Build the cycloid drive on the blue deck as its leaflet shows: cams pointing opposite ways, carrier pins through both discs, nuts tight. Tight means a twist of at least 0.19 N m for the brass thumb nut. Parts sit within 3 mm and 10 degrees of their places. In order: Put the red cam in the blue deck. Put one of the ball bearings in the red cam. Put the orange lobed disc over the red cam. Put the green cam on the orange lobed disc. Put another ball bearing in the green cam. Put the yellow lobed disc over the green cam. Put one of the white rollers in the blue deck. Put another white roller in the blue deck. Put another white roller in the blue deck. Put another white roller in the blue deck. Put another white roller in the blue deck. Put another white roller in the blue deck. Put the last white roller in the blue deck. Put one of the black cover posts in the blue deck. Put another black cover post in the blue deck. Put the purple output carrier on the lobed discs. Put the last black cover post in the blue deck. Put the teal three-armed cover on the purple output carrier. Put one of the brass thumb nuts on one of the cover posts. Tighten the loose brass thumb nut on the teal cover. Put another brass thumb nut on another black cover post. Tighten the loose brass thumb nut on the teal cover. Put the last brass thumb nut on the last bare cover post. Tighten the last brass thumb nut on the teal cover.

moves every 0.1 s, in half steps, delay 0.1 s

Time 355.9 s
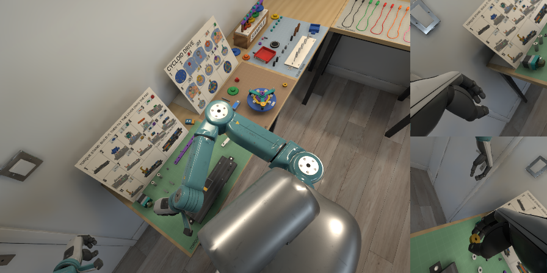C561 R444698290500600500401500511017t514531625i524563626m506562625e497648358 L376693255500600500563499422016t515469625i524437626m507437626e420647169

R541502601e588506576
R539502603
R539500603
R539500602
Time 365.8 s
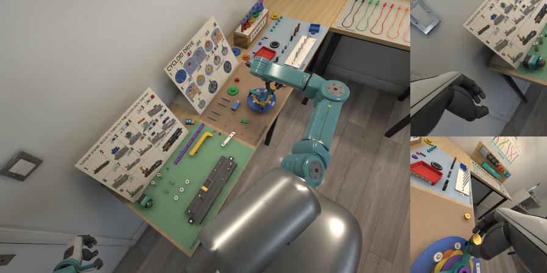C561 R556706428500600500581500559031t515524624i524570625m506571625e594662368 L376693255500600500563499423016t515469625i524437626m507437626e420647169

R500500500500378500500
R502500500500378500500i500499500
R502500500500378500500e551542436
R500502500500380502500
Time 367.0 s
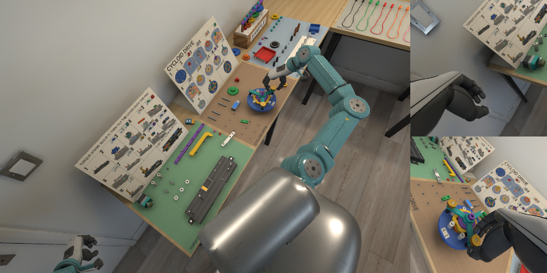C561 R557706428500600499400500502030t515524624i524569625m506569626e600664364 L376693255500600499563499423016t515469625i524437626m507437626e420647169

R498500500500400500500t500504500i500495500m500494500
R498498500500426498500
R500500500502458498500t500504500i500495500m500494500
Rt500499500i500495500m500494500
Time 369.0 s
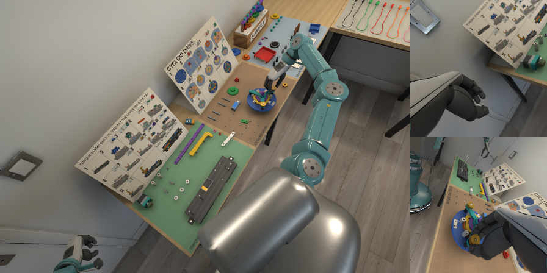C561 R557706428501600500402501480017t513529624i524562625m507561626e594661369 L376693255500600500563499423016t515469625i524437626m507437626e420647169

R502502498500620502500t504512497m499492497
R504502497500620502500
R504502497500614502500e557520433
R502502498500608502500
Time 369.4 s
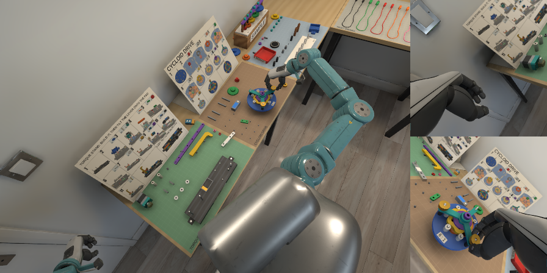C561 R557706428501600499420501559017t514529624i524562626m506561626e609668354 L376693255500600499563499423016t515469625i524437626m507437626e419647169

R502502498500604502500e522504471 Le500504500
R499502496500602500500e507504491 Le500502502
R500502498500604500500
R500502498502610500500
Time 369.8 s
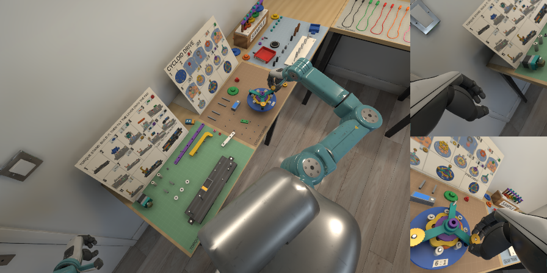C561 R557706428500600499481501598017t514529624i524562626m506560626e611668351 L376693255500600499563499423016t515469625i524437626m507437626e419648169

R498502498502616500500e460482548
R498502498500620500500
R498500498500624500500
R498502500500624498500
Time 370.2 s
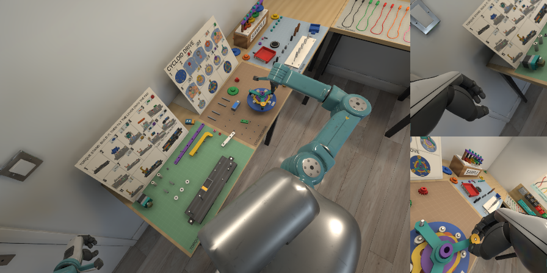C561 R557706428499600500562501579017t515529624i524562626m506560625e601663363 L376693255500600499563499423016t515469625i524437626m507437626e419648169

R496502501500618498500t504512496i498492497m500494497
R496500501502588498500
R496500501502556498500
R498500500500538498500
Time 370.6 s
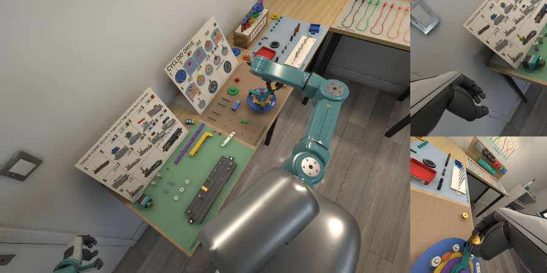C561 R557706428500600501597500525017t515528624i524561625m506560625e587658373 L376693255500600499563499423016t515469625i524437626m507437626e419648169

R496500503500534500500e470486516
R498500502500534500500
R498500502500534500500
R498500502500536500500t503511497i499494498m500495498
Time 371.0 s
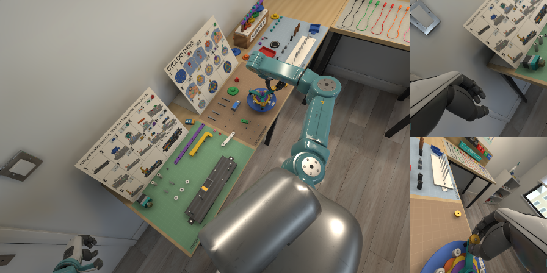C561 R557706428500600500600500501017t515528624i524561625m506559625e581655376 L376693254500600500563499423016t515469625i524437626m507437626e420647169

R498500502502544500500t501505499i500498499m500498499
R498500502502550500500t500499500i500501500m500501500
R498500502500520500500t500499500m500501500e482480505 Le498500500
R498500502500474500500t501498500i500502500m500502500
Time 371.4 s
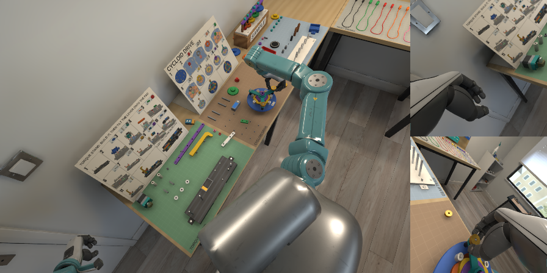C561 R557706428501600500597499475020t515527624i524563625m506562625e576651378 L376693255500600499563499423016t515469625i524437626m507437626e419647169

R498502500500426502500t501498500i500503500m500502500
R500502500500396502500t500496500i500505500m500504500
R500500500500382500500t500497500i500505500m500507499
R500498500500378500500t500499500
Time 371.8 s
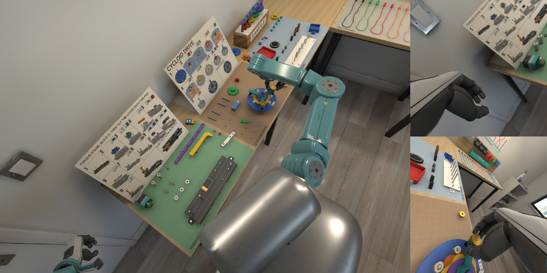C561 R557706428500600500591500541028t515524624i524568625m506566625e590659371 L376693255500600500563499423016t515469625i524437626m507437626e419648169

R500500500500376500500m500503500
R502500500500378500500
R502500500500378500500
R502500500500378500500
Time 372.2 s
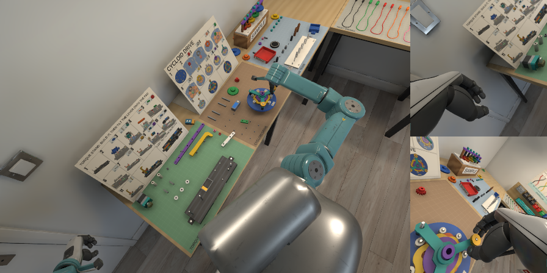C561 R557706428500600500526500597030t515524624i524569625m506569625e605671357 L376693255500600500563499423016t515469625i524437626m507437626e419648169

R502502500500382502500
R502502500500388502500e528488470
R500502502500394502500e517462491
R498500502498396502500
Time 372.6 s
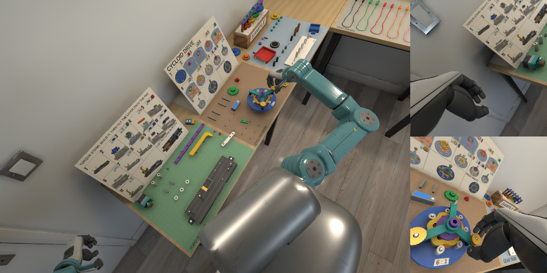C561 R557706428501600500446500584030t515524624i524569625m506569625e612670350 L376693255500600499563499423016t515469625i524437626m507437626e419648169

R498498502498396502500
R498500502498394502500
R500500500500390500500
R498500500500384500500
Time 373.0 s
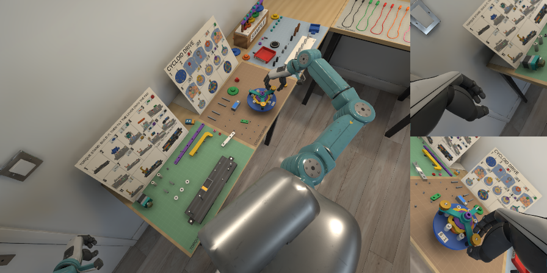C561 R557706428500600499403500523030t515524624i524569625m506569625e604666360 L376693255500600500563499423016t515469625i524437626m507437626e419648169

R498500500500382500500t500502500i500499500m500498500
R498500502500400500500t500504500i500496500m500495500
R500498500500424500500
R500500498500456498500t500504500i500496500m500495500
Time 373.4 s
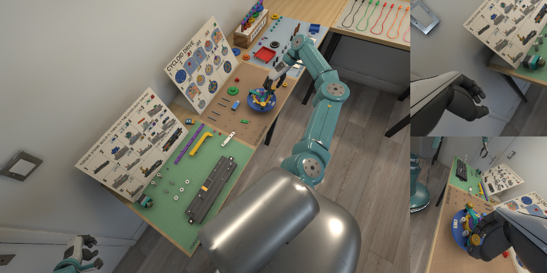C561 R557706428499600500411499454024t515527624i524566625m506565625e585657374 L376693255500600499563499423016t515469625i524437626m507437626e419648169

Rt500503500i500496500m500495500
Rt500498500i500496500m500495500
Ri500496500m500499500
Ri500495500
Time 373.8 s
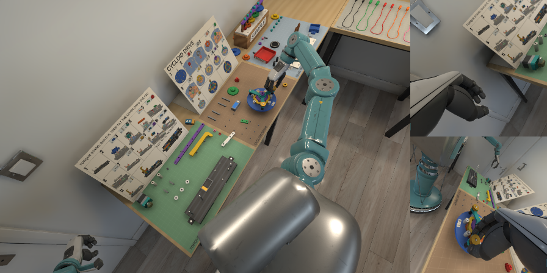C561 R557706428500600500415500447021t515526624i524562625m506562626e582656375 L376693255500600499563499423016t515469625i524437626m507437626e419648169

R502502502500512500500t500501500i499500500m500499499
R502500502500534500500t500506499i499499499m500496499
R502502502500564500500t501510498i499497498m500494498
R502502502500596500500t501513497i499494498m499492497e599552431
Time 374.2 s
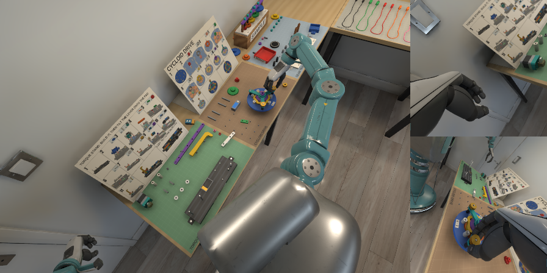C561 R557706428500600499405500469019t515528624i524562625m507562626e590659371 L376693255500600500563499423016t515469625i524437626m507437626e419648169

R502500500500616500500
R502502500502620502500
R502500500502616502500e565530430
R502500500500610502500i499494498
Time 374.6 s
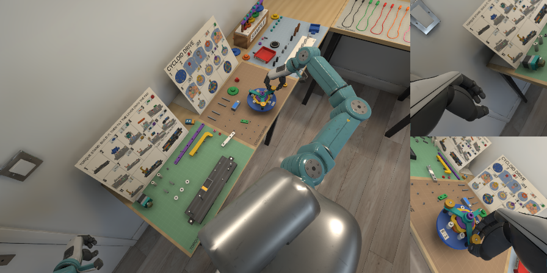C561 R557706428501600500413501549017t516529624i524562625m506561625e608668355 L376693254500600500563499423016t515469625i524437626m507437626e419648169

R502500500500604502500e531504459
R502500498500602502500e515504478
R502500498502602500500 Le502494498
R502500498502606500500
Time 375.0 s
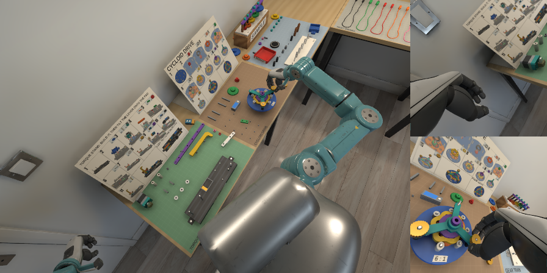C561 R557706428500600499469501595017t516529624i524562625m506562625e612668351 L376693255500600499563499423016t515469625i524437626m507437626e419648169

R500500500500612500500e471484538 Le500496502
R500500500500618500500
R500500500500622500500
R500500500502624498500
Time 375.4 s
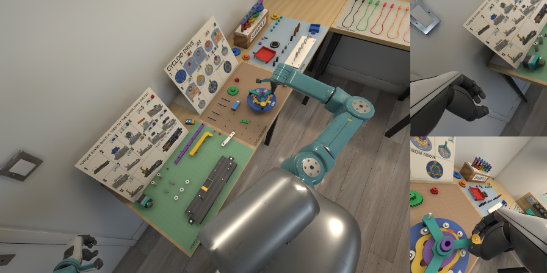C561 R557706428499600499549501587017t516529624i524562625m506561625e603664361 L376693255500600499563499423016t515469625i524437626m507437626e419647169

R500500498500624498500
R500500498500612498500
R500500498500582498500
R498500498500556498500
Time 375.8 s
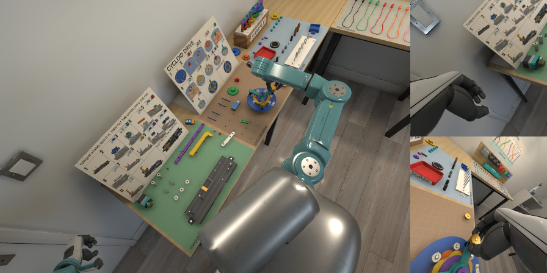C561 R557706428499600500596501529017t516529624i524562625m506561625e588658373 L376693255500600499563499423016t515469625i524437626m507437626e419647169

R498500500500544498500t499509498i499495499e464486519
R498500500500542498500t499506498i499496499m501495498e468484517
R500500500500542500500
R500500500500546500500t500503499i500498499m500497499
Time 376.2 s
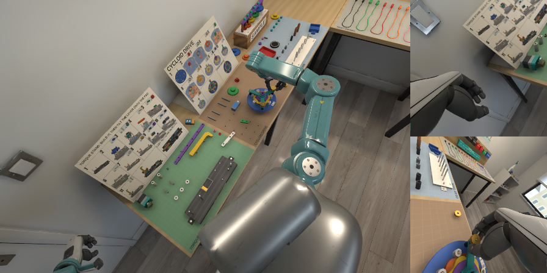C561 R557706428500600500600500497018t515528624i524562625m507561625e581655376 L376693255500600499563499423016t515469625i524437626m507437626e420647169

R498500500500552500500t501501500i501500500m499500500e458466514 Le498500500
R498498500t501500500i500501500m499501500
R498500500500486500500t501499500i500502500m499501500
R500502498500438500500t500498500i499502500m500501500
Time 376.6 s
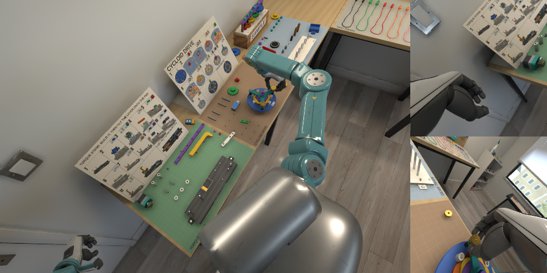C561 R557706428500600500598500480021t516527624i524563625m506563626e576651377 L376693255500600499563499423016t515469625i524437626m507437626e420647169

R500502500500402500500t500497500i500503500m500502500e577548471
R500500500500384502500i500504500m500504500
R500500500500380502500t500499500m500505499
R502498500502378500500i500503500
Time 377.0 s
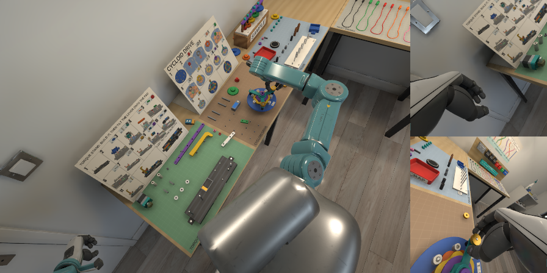C561 R557706428499600500584501555027t515525624i524567625m506567625e593663369 L376693255500600499563499423016t515469625i524437626m507437626e419647169

R502500500502378500500
R502500500500378500500m501501500
R502500500500378500500
R502502500500380500500e541526446
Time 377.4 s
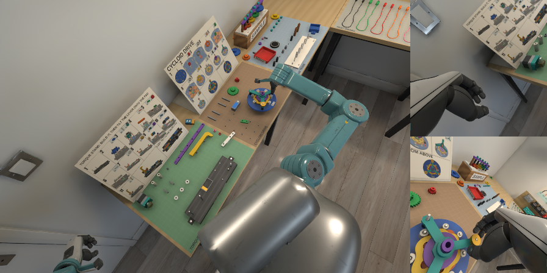C561 R557706428500600500510500599029t515525624i524569625m506569625e608672355 L376693255500600500563499423016t515469625i524437626m507437626e419647169

R500502500500386502500e527500466
R500500500498392502500e520462487
R500500502498398502500
R498500502498402502500
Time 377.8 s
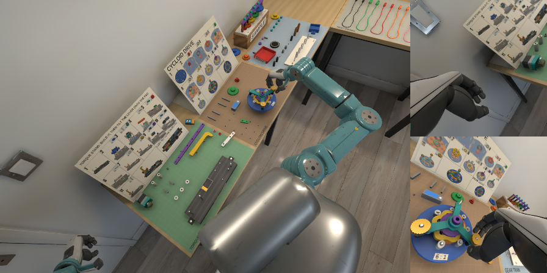C561 R557706428501600499436501577029t515525624i524569625m507569625e611669351 L376693254500600499563499423016t515469625i524437626m507437626e419648169

R498500502500398502500
R500502502500392502500
R500500502500386500500
R498500500500380500500
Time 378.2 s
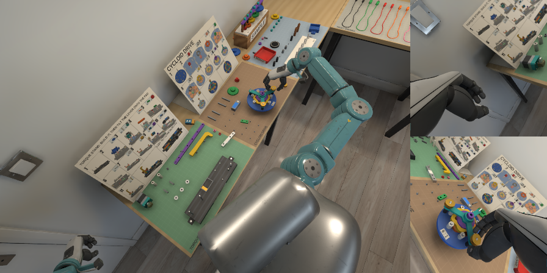C561 R557707428500600499401500511029t515525624i524569625m507569625e602665362 L376693255500600499563499423016t515469625i524437626m507437626e419648169

R498498500500390500500t500504500i500496500m500496500
R500498500500414500500
R500500500500446498500i500496500m500496500
R500502500500474498500t500503500i500496500m500496500
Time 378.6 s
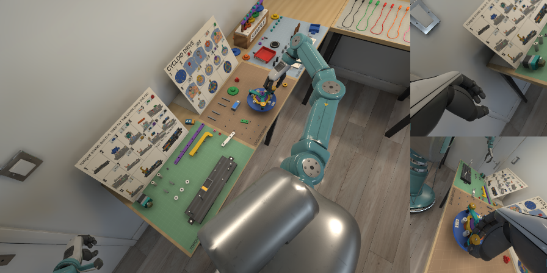C561 R557706428499600500413499450022t516528624i524565625m507565625e583657375 L376693255500600499563499423016t515469625i524437626m507437626e419648169

Rt499498500i500496500m500496500
Ri500496500m500496500
Rt499500500i499500500m500501500
R502500500500506498500t500506499i499498499m500499499
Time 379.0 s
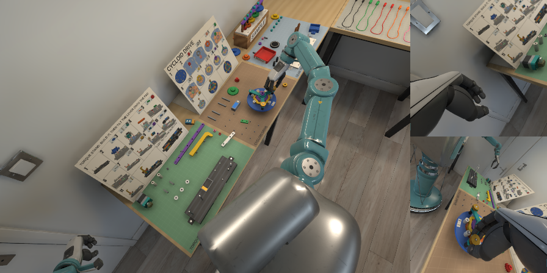C561 R557706428499600499415499447021t515526624i524562625m507562625e581656376 L376693254500600499563499423016t515469625i524437626m507437626e419648169

R502500500500526498500t501511498i499496499m500497499
R502502500500552500500t501513497i499494498m499494498
R502502500500584500500e592544440
R500502500500608500500i499493498m500493498
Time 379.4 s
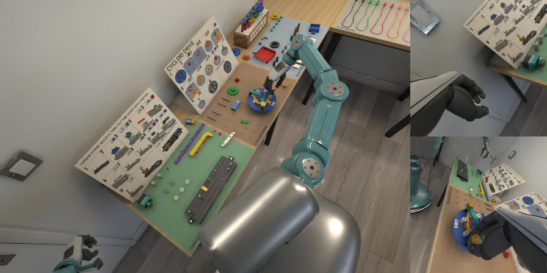C561 R557706428501600499402501480017t514530624i524562625m506563625e594661369 L376693255500600500563499423016t515469625i524437626m507437626e419647169

R500502500500618500500t502511497
R502500500502618500500m500494498
R502500500502612502500e555518435
R502500500502604502500
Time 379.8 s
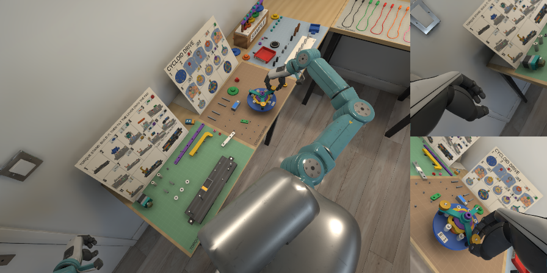C561 R557706428501600499419501559017t514530624i524562625m506562625e609668353 L376693254500600499563499423016t515469625i524437626m507437626e419648169

R500502500500600502500e523502475
R500502500500598502500e507502491 Le500502502
R500502500500600500500
R500502500500606500500e482486529
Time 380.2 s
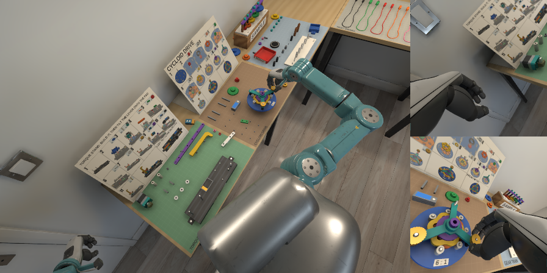C561 R557706428500600499478500598017t514530624i524562625m506562625e611667351 L376693255500600500563499423016t515469625i524437626m507437626e419648169

R500502500500612500500 Le500496500
R500500500500618500500
R502500500500622500500
R500502500500624498500
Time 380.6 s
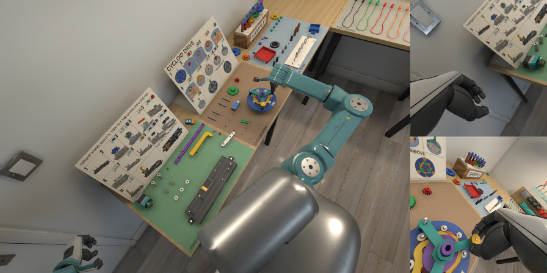C561 R557706428499600500558500581017t515530624i524562625m506562625e601662363 L376693255500600500563500423016t515469625i524437626m507437626e420647169

R500502500500622498500
R500500500500600498500
R500500500500574498500
R500502498498556500500e457484522
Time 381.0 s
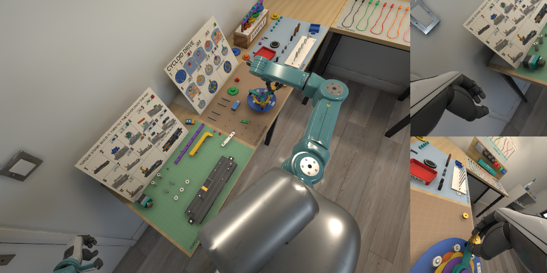C561 R557706428500600501598500522017t514529624i524561625m506562625e586658373 L376693255500600499563499423016t515469625i524437626m507437626e419647169

R500502500500550500500
R500500500500550500500t502509498i499496499m500496498
R500500500500554500500t501503499i500499499m500499499
R500500500500552500500t500499500i500501500m500501500
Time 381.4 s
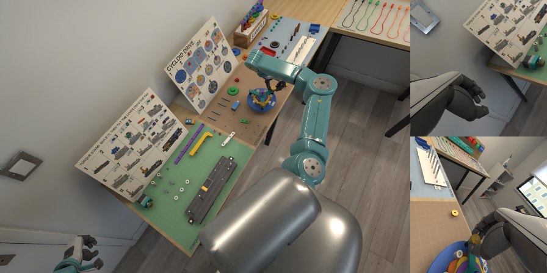C561 R557706428500600500599500484018t515529624i524562625m506562625e578653377 L376693255500600499563499423016t515469625i524437626m507437626e420647169

R500500500500512500500t500499500i500501500m500501500
R500500500500462500500t500498500i500502500m500502500
R500502500500418500500t500498500i500502500m500502500
R500502500500390500500t500496500i500504500m500504500
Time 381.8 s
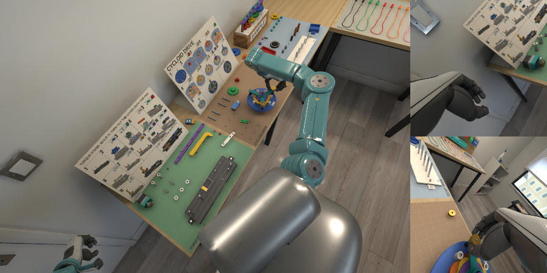C561 R557707428500600500600500503022t515527624i524564625m506564625e582654375 L376693255500600499563499423016t515469625i524437626m507437626e420647169

R500500500500380502500
R500498500500378502500t500498500i500504500m500504500
R500500500500378500500e585564431
R500500500500378500500
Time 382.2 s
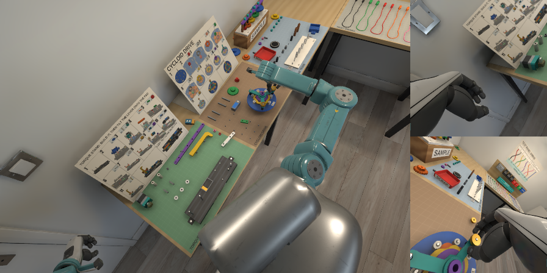C561 R557707428500600500561500579029t515524624i524568625m506569625e600666364 L376693255500600500563499423016t515469625i524437626m507437626e420647169

R500500500500376500500e562552428
R502500500500378502500
R502500500500384502500e540504452
R500500500500390502500e529466474
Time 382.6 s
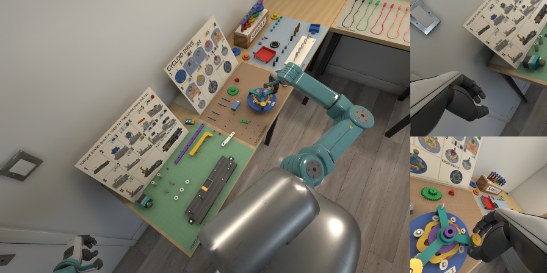C561 R557707428501600500479501598030t515524624i524569625m506569625e610672351 L376693255500600500563499423016t515469625i524437626m507437626e420647169

R500500502500394502500
R503498504499400504500
R501500504498400502500
R496500503500396502500
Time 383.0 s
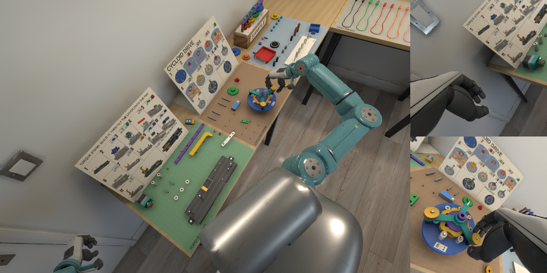C561 R557707428500600499418501557030t515524624i524569625m506569625e609668354 L376693255500600499563499423016t515469625i524437626m507437626e420647169

R498500500500390500500e441480565
R500500500500384500500i499500500
R498500500500382500500t501502500i499498500m500498500
R498498500500402500500t501504500i500496500m500496500
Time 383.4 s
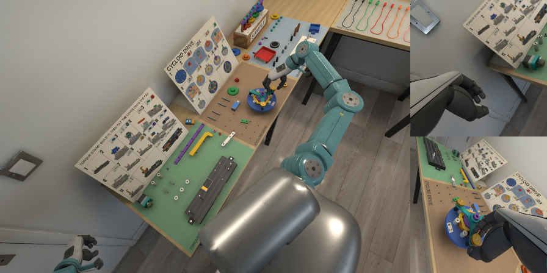C561 R557707428500600499402500479029t515524624i524568625m506569625e594661369 L376693255500600499563499423016t515469625i524437626m507437626e420647169

R500498500500428500500m500496500
R500500500500460498500t500504500i500496500m500496500
Rt500503500i500496500m500496500
Rt500498500i500496500m500496500
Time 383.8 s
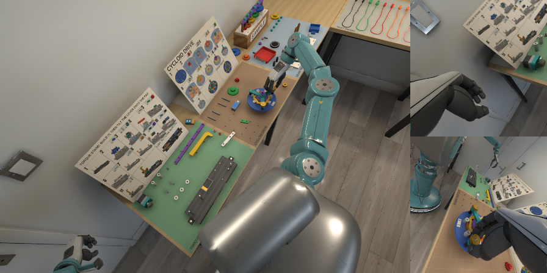C561 R557706428500600499415499448021t515528624i524564625m506564625e582656375 L376693255500600499563499423016t515469625i524437626m507437626e420647169

Ri500498500m500495500
Rt500504499m500499499
R502502500500514500500t500510498i499497499m500497498
R502500500500536500500
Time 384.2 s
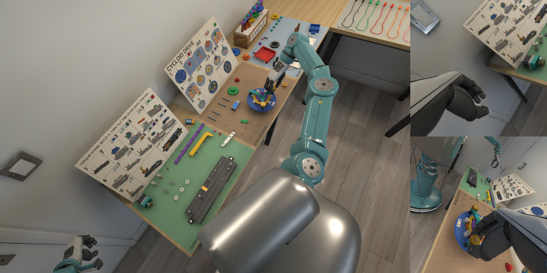C561 R557707428500600499413500451019t515528624i524562625m506562625e583657375 L375693255500600499563499423016t515469625i524437626m507437626e420647169

R502500500500566500500
R502502500500598500500t502509498i499496498m500495498e601554431
R502500500500614500500t502510498i499495498
R502500500502616500500t503510498i499494499m499494498
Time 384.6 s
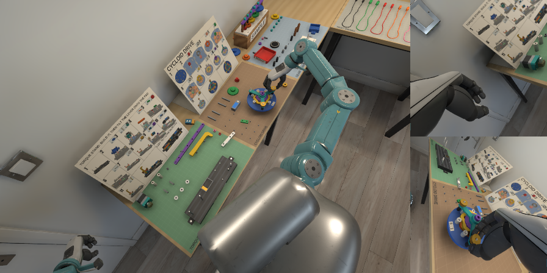C561 R557707428501600499401501511018t514530624i524562625m507563625e601665362 L376693255500600500563499423016t515469625i524437626m507437626e420647169

R502500500502612500500t503511498i499494499e564524428
R500500500502606502500
R500500500500602502500t502510497i499493498e533498461
R500502500500598502500e516500482
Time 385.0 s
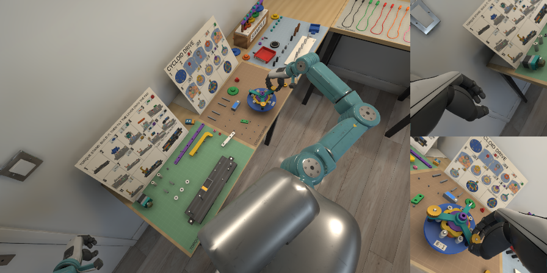C561 R557706428501600499437501578017t515530624i524562625m506562625e612667351 L376693255500600500563499423016t515469625i524437626m507437626e420647169

R500502500500598502500
R500500500500602500500e488496516 Le502502500
R500500500500610500500
R500502500500616500500
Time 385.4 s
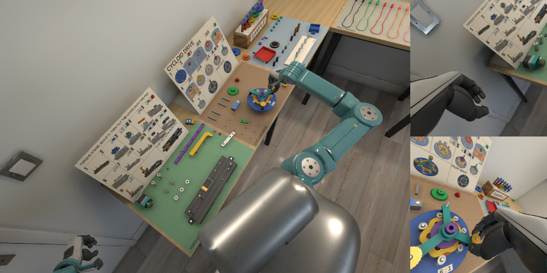C561 R557706428499600499506501600017t515530624i524562625m506562625e609666354 L376693255500600499563499423016t515469625i524437626m507437626e419648169

R500502500500620500500
R500500500500622498500
R500500500500624498500
R500500500500616498500
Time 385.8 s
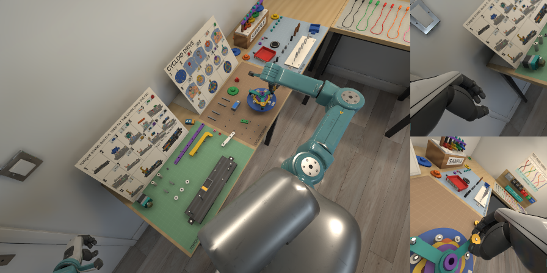C561 R557707428499600501580500559017t515529624i524562625m506562625e595660368 L376693255500600499563499423016t515469625i524437626m507437626e419648169

R500500500500588498500
R500502500498562498500
R500502498498552500500e460486520
R500500500500550500500
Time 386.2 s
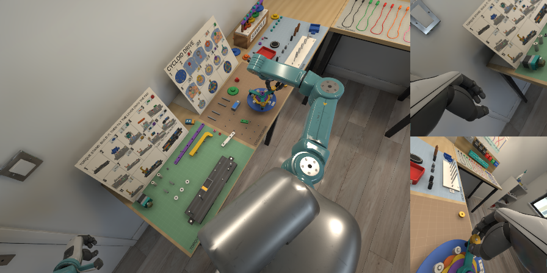C561 R557707428500600500599500510017t515529624i524561625m506561625e583657375 L376693255500600499563499423016t515469625i524437626m507437626e420647169

R500500500500550500500t502508498i499496499m500497499
R500500500500554500500t500502500i500499500m500499500
R500500500500544500500t500499500i500501500m500501500
R500500500500500500500t500499500i500501500m500501500
